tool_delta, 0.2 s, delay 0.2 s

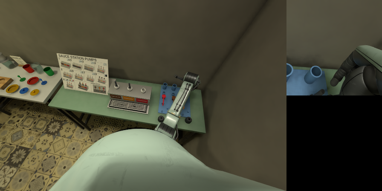R 344 732 551, 0 100 0, 71 0 70, 11, tips 19 35 149, 21 77 150, 8 52 90, -13 48 80. Base. Head -8 56. Camera 845, 0 83 56, 100 0 0

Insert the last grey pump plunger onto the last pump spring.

R508501517500500500501t501500500i500499500m500500500r500500500 B500500500
